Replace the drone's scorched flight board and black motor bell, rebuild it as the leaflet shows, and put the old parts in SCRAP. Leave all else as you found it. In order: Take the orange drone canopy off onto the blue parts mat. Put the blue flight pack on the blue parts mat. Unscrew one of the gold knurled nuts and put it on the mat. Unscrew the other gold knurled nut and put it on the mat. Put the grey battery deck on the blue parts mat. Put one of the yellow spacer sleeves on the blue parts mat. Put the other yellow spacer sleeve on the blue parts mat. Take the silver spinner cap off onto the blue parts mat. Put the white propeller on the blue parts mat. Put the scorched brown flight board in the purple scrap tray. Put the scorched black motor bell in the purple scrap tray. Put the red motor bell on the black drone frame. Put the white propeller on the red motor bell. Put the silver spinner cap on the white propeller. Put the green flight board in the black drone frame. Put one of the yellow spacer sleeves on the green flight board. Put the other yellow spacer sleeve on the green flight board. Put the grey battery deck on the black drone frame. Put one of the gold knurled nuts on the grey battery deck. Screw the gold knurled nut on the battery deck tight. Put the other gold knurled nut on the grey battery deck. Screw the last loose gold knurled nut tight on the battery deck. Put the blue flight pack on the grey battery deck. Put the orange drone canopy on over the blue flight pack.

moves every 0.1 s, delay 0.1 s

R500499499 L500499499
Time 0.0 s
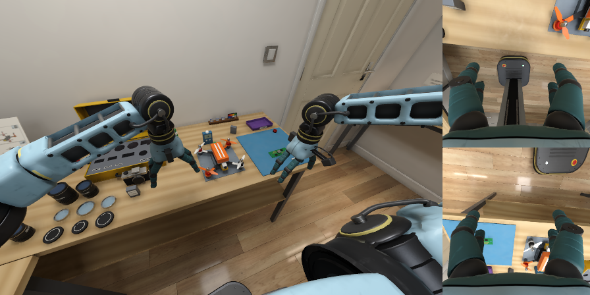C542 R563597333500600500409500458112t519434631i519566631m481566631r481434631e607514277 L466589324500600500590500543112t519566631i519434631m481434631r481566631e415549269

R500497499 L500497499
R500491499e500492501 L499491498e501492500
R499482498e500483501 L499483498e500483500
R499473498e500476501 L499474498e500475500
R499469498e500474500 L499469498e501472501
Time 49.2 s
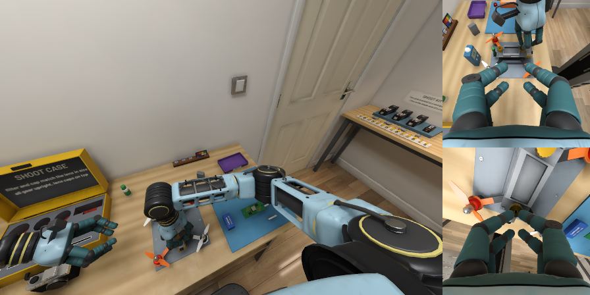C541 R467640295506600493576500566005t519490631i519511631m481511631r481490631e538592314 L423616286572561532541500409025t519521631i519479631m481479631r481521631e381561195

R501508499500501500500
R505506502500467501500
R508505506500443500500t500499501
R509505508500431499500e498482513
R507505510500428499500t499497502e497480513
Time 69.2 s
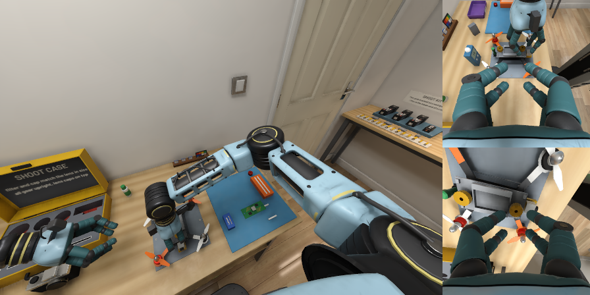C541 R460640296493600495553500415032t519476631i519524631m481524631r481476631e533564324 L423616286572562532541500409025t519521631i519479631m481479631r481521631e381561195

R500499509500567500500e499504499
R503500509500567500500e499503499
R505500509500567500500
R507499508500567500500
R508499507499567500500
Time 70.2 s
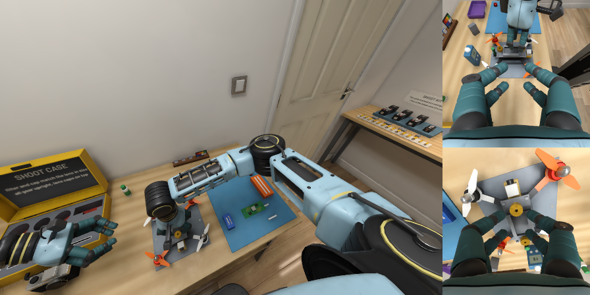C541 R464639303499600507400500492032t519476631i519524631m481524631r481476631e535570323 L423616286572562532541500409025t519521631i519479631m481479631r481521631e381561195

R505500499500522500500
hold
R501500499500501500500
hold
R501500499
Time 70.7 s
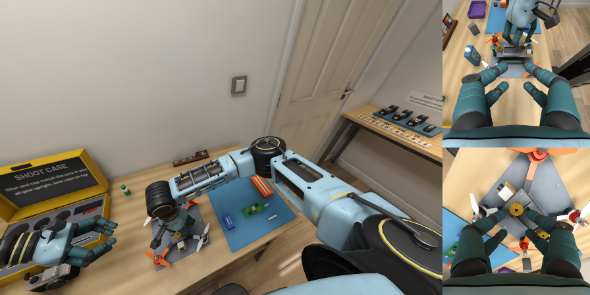C541 R466639303502600507405500531032t519476631i519524631m481524631r481476631e536571323 L423616286572562532541500409025t519521631i519479631m481479631r481521631e381561195

R501505499
R501511499
R501514499
R501512499
R501507499
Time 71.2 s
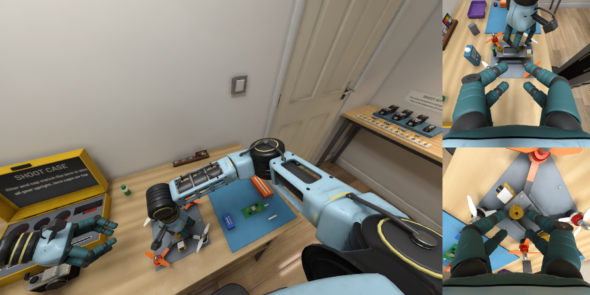C541 R466642302502600507405500531032t519476631i519524631m481524631r481476631e536573322 L423616286572562532541500409025t519521631i519479631m481479631r481521631e381561195

hold
hold
hold
Rt500505500i500490500m500495500r500510500
R501500500500499500500
Rt500505500i500495500m500495500r500505500
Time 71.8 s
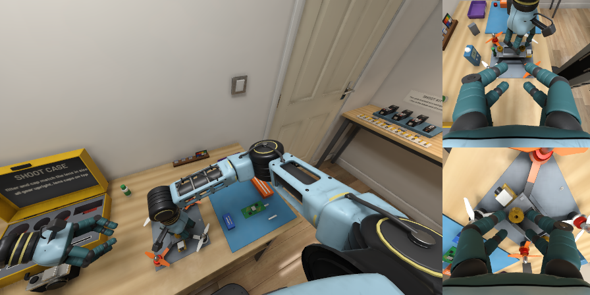C541 R465644302502600507405500531030t519477631i519523631m481523631r481477631e535574322 L423616286572562532541500409025t519521631i519479631m481479631r481521631e381561195

Rt500505500i500501500m500495500r500504500
Rt500501500i500501500m500495500
Rt500502499i500496499m500497499r500503499
Rt500506497i500487496m500491496r500509496
R501500500500498500500t500511496i500480493m500485494r500516493
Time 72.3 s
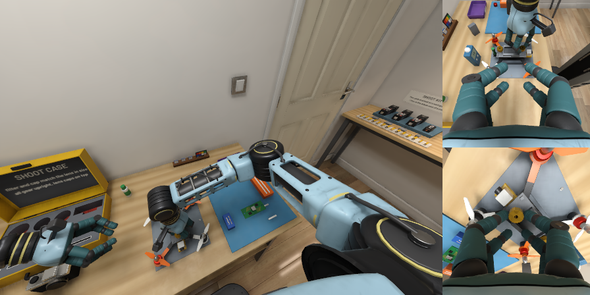C541 R465644302502600507405500530021t519481631i519519631m481516631r481485631e535574322 L423616286572562532541500409025t519521631i519479631m481479631r481521631e381561195

R500500500500487500500t500513495i500479491m500484493r500517492
R498500500500475500500r500512495
R496500500500465500500t500513495
R495499499500461500500
R495499499500460501500
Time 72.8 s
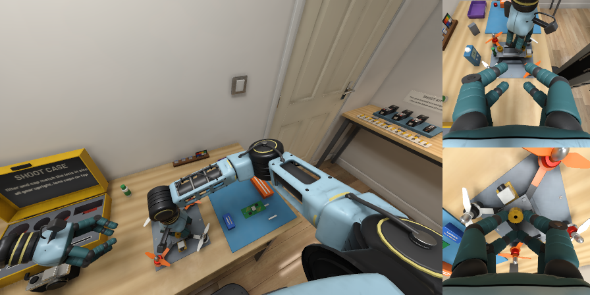C541 R464644303501600507400500506018t519482630i519516631m481507627r481495627e535573322 L423616286572562532541500409025t519521631i519479631m481479631r481521631e381561195

R495499498500460501500e497492501
R496500497500461500500e496491501
R496500497500461500500
R496499496500460500500
R496499496500460501500
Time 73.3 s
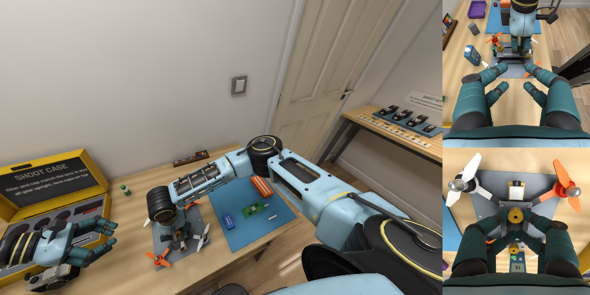C541 R462645302497600505415500448018t519482630i519516631m481507627r481495627e534570323 L423616286572562532541500409025t519521631i519479631m481479631r481521631e381561195

R497499495501460501500
R498499495501462500500
R499498496500474500500
R500498498500487500500
R501497499
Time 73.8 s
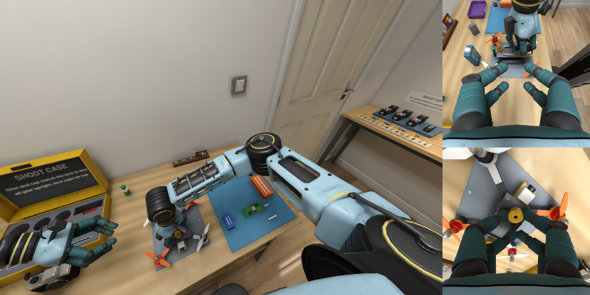C541 R460644300494600503456500410018t519482630i519516631m481507627r481495627e533568323 L423616286572562532541500409025t519521631i519479631m481479631r481521631e381561195

R501496499
hold
hold
hold
R503490502500501500500
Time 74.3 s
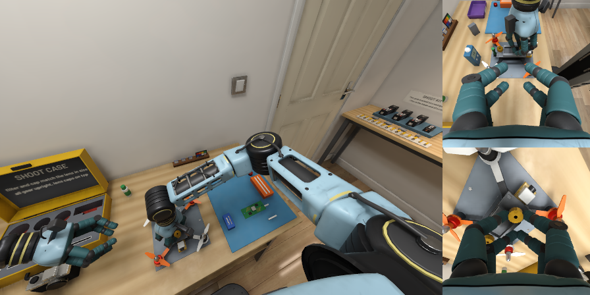C541 R460643300494600503459500409018t519482630i519516631m481507627r481495627e533568323 L423616286572562532541500409025t519521631i519479631m481479631r481521631e381561195

R507483506500502500500
R516482517500504500500e518487508
R526489529500506500500e530488510
R536498540500509500500
R541505546500512500500
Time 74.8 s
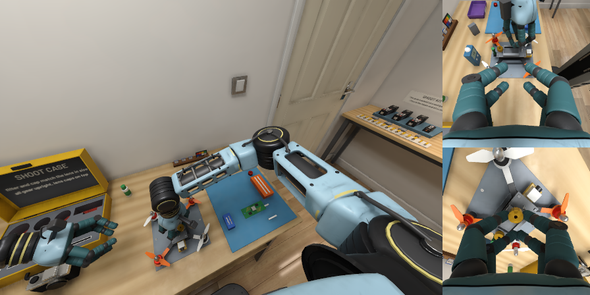C541 R464638305494600503455500411018t519482630i519516631m481507627r481495627e539564325 L423616286572561532541500409025t519521631i519479631m481479631r481521631e381561195

R544510549500515500500
R544511550500516500500
R544511550500516499500
R544511550500517499500e535497498
R544511550500518499500
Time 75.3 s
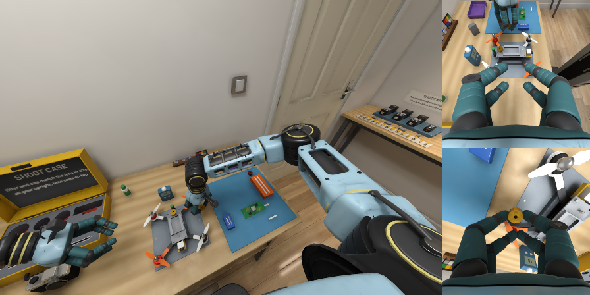C542 R482642326494600504437499422018t519482630i519516631m481507627r481495627e558564327 L423616286572561532541500409025t519521631i519479631m481479631r481521631e381561194

R544511550501518500500
R544510550501517500500
R544510550501517500500
R544511549500516500500
R544511549500515499500
